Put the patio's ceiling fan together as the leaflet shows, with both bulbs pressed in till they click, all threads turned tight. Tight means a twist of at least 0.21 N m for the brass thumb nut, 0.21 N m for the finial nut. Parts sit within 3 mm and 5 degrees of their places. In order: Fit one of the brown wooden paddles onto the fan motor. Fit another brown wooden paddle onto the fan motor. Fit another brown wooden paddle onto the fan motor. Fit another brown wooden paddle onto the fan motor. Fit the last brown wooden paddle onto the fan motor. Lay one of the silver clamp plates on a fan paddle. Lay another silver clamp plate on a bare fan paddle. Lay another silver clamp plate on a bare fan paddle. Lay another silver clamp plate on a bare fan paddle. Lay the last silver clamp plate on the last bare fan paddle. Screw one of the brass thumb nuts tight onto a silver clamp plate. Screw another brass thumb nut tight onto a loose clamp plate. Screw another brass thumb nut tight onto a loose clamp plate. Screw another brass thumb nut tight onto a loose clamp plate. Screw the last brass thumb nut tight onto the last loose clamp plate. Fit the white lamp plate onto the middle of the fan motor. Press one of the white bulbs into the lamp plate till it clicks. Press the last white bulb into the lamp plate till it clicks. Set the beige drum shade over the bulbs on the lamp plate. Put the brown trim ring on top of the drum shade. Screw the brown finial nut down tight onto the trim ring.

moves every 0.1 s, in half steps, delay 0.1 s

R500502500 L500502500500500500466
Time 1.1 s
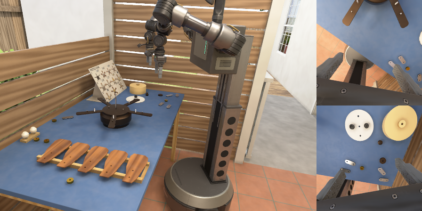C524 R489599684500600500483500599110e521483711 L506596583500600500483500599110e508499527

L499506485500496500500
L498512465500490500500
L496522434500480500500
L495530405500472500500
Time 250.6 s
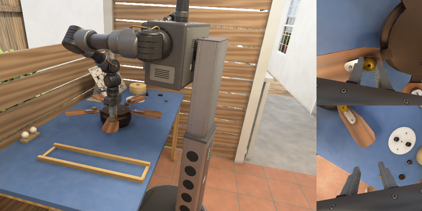C524 R486601629500600500443500582040e535511657 L442647531500600500541500591025e408538498

L500502500500366500500
L500504500500366500500
L500502500500366500500e495522485
L500502500500364500500
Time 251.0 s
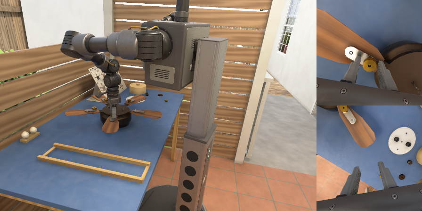C524 R486601628500600500443500582040e535511657 L442647530500600500456500590037e407543495

L501502502500366500500
L500504500500362500500e498522488
L500502500501364502500
L500502500501364502500
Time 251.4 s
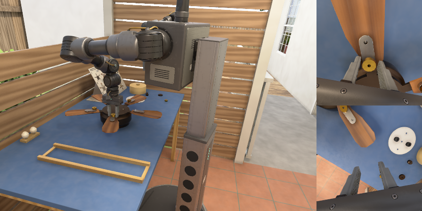C524 R486601628500600500443500582040e535511657 L442647530500600500401500511037e406548491

L502502499500366500500
L500502500500366500500
L500502500500364500500e500512494
L500502500500364500500e499490503
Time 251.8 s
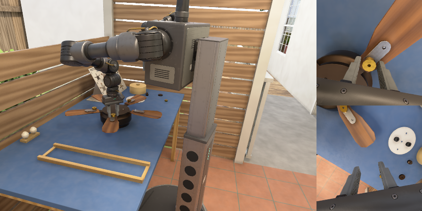C524 R486601629500600500443500582040e535511657 L442647530500600500421500438037e406552489

L500502500500364500500
L500502500500364500500e501496504
L499502498500366500500e501496504
L500502500500366500500
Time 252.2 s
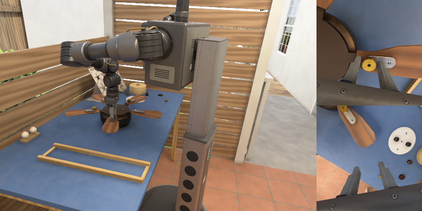C524 R486601628500600500443500582040e535511657 L442647530500600500499500400037e406552489

L500502500500366500500e499502498
L500502500500364500500e501496504
L500500500500364500500
L502502499500364500500e501498502
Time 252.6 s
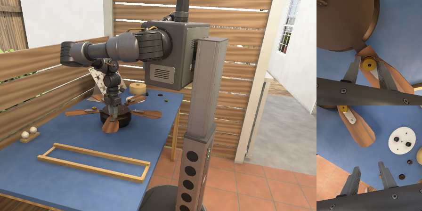C524 R486601628500600500443500582040e535511657 L441647530500600500577500436037e406552489

L501502497500364500500e502494506
L500502500500366500500
L500502500500380500479
L500502500500462500500
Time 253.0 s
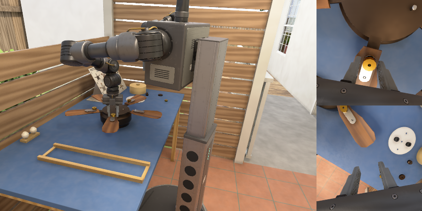C524 R486601628500600500443500582040e535511657 L442647530500600500598500519037e406552490

L500502500500554500500e500486506
L499502498500616500500
L499502498500630500500
L499502498500630500500e500472513
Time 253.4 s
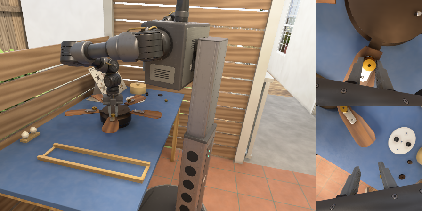C524 R486601628500600500443500582040e535511657 L442647531500600500600500508026e406551490

L499502498498632501500
L499502498498632501500
L499502498498632501500
L499502498500630500500e502474512
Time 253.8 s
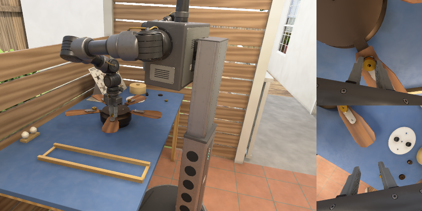C524 R486601629500600500443500582040e535511657 L442647531500600500563500422026e406546493

L499502498500630500500
L499502498500630500500
L499502498500632500500e505472515
L499502498500630500500
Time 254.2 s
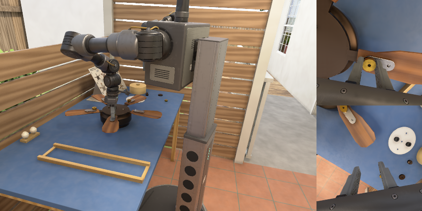C524 R486601629500600500443500582040e535511657 L442647531500600500493500400026e407542495

L499502498500632500500
L499502498500632500500e501492504
L499502498500630500500
L499502498500630500500e499506496
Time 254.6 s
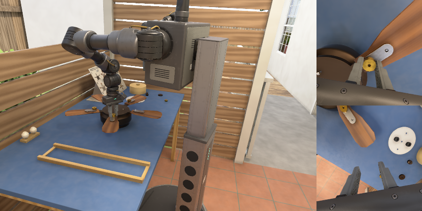C524 R486601629500600500443500582040e535511657 L442647531500600500419500441026e408538497

L499502498500632500500
L499502498500632500500e500498500
L499502498500632500500e499502498
L499502498500632500500
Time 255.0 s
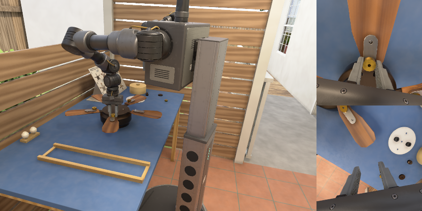C524 R486601628500600500443500582040e535511657 L442647531500600500402500522026e408538497

L499502498500624500500e500498500
L499502498500586500500
L500502500500542500500
hold
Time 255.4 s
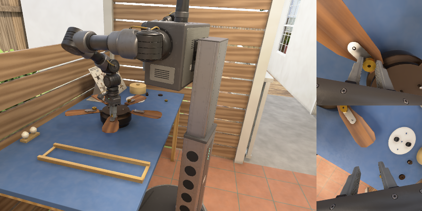C524 R486601628500600500443500582040e535511657 L441647530500600500444500583027e408539497

hold
hold
L502502499500550500500
L502502499500590500500e499506496
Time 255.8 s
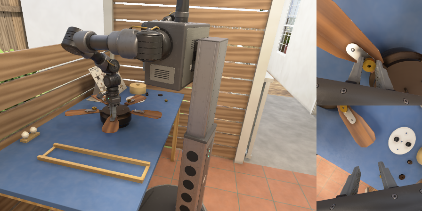C524 R486601628500600500443500582040e535511657 L441647530500600500448500586026e408539497

L502502499500582500500
hold
hold
L500502500500506500500
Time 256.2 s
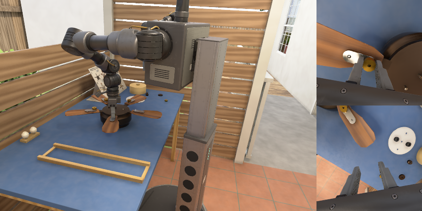C524 R486601629500600500443500582040e535511657 L442647531500600500487500599026e407539497

hold
hold
R511516509500490500512 L500502500500504500516
R524534521500480500500 L499498498
R543558538500466500500 L499478498
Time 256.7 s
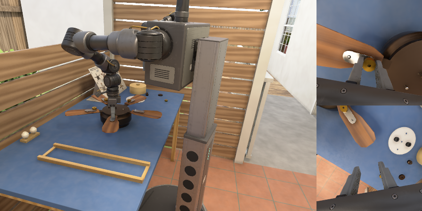C524 R486601629500600500441500581040e535511657 L442647531500600500488500599026e408539497

R554574551500456500500 L498452494500502500500
R564586558500448500500 L486432477500492500500
R565590560500446500500 L467426452500478500500
R565590560501444502500 L447430427500466500500
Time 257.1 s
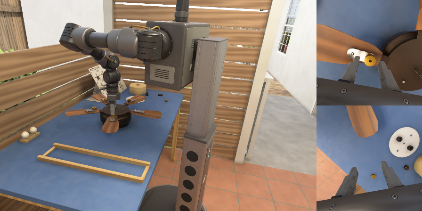C524 R495614638500600500422500562052e545521660 L441639529500600500488500599042e406533495

R565590560503442501500e571558503 L435436408500460500500
R568594561503442501500 L429440398500456500500
R568594563502442499500 L429440398499454498500
R568592563500442500500 L432440401499454498500
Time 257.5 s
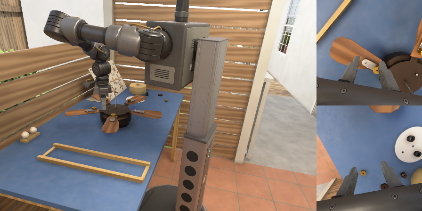C524 R509634651500600500403500525052e561534661 L428624511500600500460499592042e398519467

R566590564500442500500e550548491 L430440401498454501500
R568592563501442502500e542546492 L429440399498454501500
R567592559501444502500e529542492 L430440401500454500500e521474351
R554586551501454502500e511536494 L434442406500456500500e527484362
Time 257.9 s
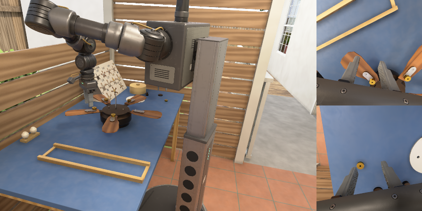C524 R521649662501600499400500493052e567540660 L416614494500600500437500578042e399512446

R540580537500464500500 L438448411500460500500
R520568521503480501500 L451460430498470501500
R509556508 L465474453498478501500
R503534503501498502500 L481486477
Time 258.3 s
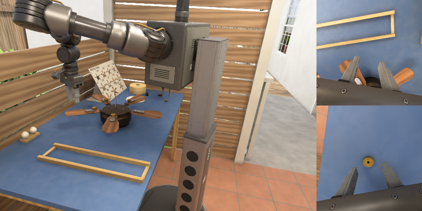C524 R529665669500600500405500468052e566548659 L404603476500600501418500558042e405509420

hold
R500504500500500500500
L502502499500500500500
hold
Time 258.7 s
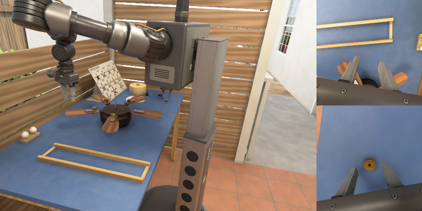C524 R530668670500600500406500467052e565549659 L402601475500600500416500555042e405509419

R498506501
R497518499
R497528499
R499530498
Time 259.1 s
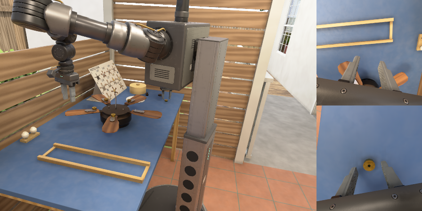C524 R529670670500600500406500467052e564551659 L402601474500600500416500555042e405509418

R500522500500500500463
R500512500
hold
L500502500
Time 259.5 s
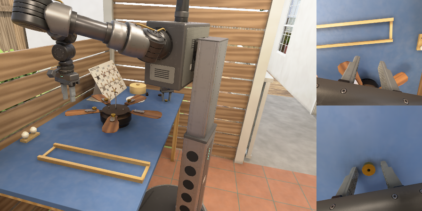C524 R529674669500600500406500467037e562553659 L402601474500600500416500555042e405509419

hold
hold
R500490500
R500466500
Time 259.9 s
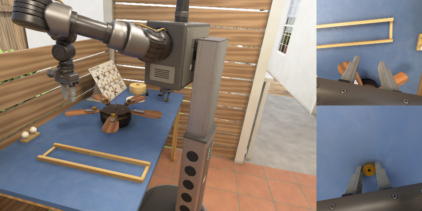C524 R529674669500600500406500467027e562553659 L402601475500600500416500555042e405509419

R492446484500482500500
R479440457500454500500
R463450428500424500500
R450464409500404500500e470482506
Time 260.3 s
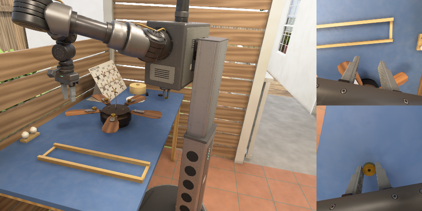C524 R528665666500600500410500456027e566548659 L402601475500600500416500555042e405509419

R445476401499394498500e460496505
R441480396500388500500
R445480396500388500500
R445478396500388500500
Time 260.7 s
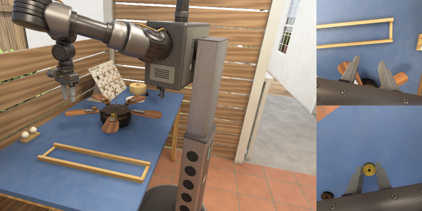C524 R518659648500600500457500410027e560546660 L402601475500600500416500555042e405509419

R445478396499388498500
R445480396499390498500
R443480397497390499500e392502488
R443478397498388501500e383500479
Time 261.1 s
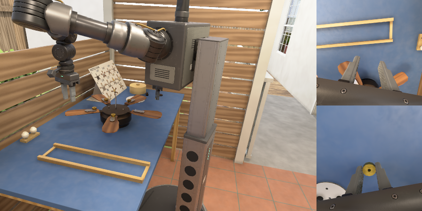C524 R507654628500600501530501405027e545548660 L402601475500600500416500555042e405509419

R443478397500388500500e375498473
R447480396500388500500e367500457
R445478394500388500500
R445478396499388498500
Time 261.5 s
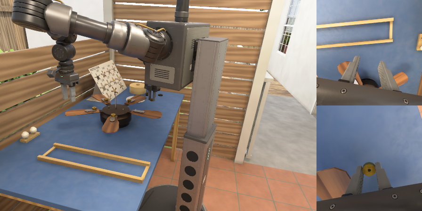C524 R497650609500600500587501450027e521548654 L402601475500600500416500555042e405509419

R443478397499390498500
R443480397500388500500
R445480396498390501500e387486412
R445478396498388501500
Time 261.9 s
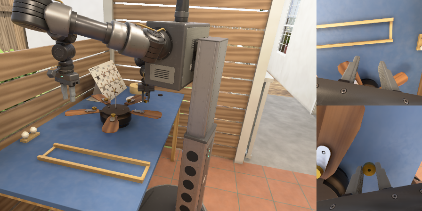C524 R486646589500600500598500522027e496548641 L402601475500600500416500555042e405509419

R447478400500392500500
R450480405500398500500
R457484418500412500500e431472411
R468488439500434500500e450470428
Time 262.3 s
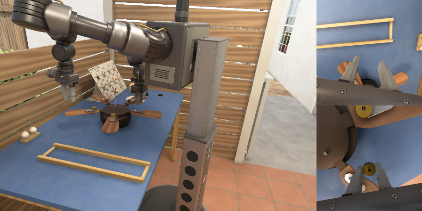C524 R476641569500600500558500581027e478544623 L402601474500600500416500555042e405509419

R479492463500458500500
R492498484500480500500
hold
L501502502
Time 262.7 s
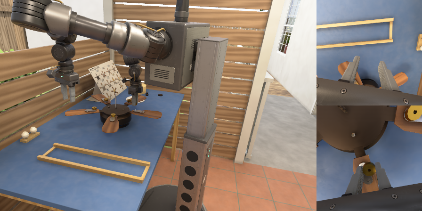C524 R471639560500600500528500596027e471541613 L402601474500600500416500555042e405509419

hold
R501502496
R505506484
R509510471
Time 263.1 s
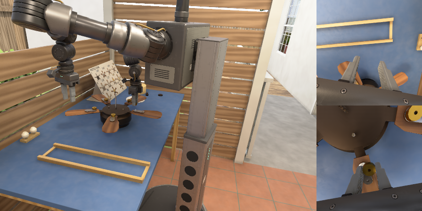C524 R471639560500600500528500596027e471541613 L402601475500600500416500555042e405509419

R509518471
R506524481
R504524492
R501520497
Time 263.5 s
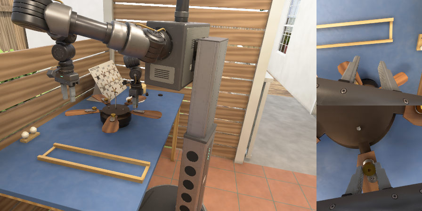C524 R472642556500600500528500596027e469544608 L402601474500600500416500555042e405509419

R500516500
R500514500500508500500
R498510501500548500500
R498506501500596500500
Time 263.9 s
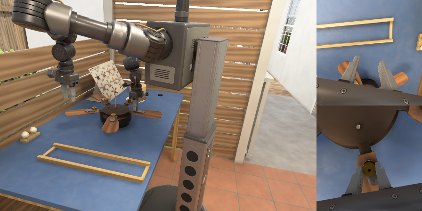C524 R473645555500600500530500595027e469547608 L402601475500600500416500555042e405509419

R498506501500628500500
R499506498500634500500
R502506499500638500500e506516504
R503504501500638500500
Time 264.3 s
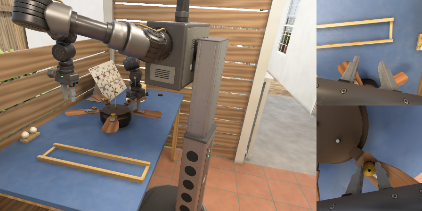C524 R473645555500600500585500553027e470550609 L402601475500600500416500555042e405509419

R503504501500636500500
R503504503500634500500e501496502
R501504502500636500500e496488493
R501504502500638500500
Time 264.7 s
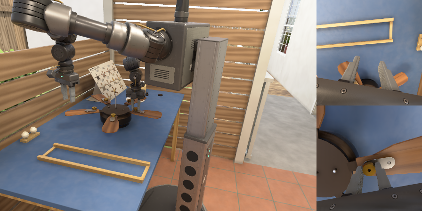C524 R473645555500600500595500468027e471552611 L402601474500600500416500555042e405509419

R500504500500636500500
R499504498500634500500e502510499
R501504497500636500500e493488492
R501504497500636500500
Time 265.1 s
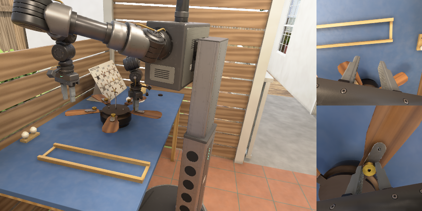C524 R473645555500600500524500403027e471551610 L402601475500600500416500555042e405509419

R501504497500636500500e498498494
R501504497500636500500
R502504499500636500500e502508499
R501504497500636500500e496496495
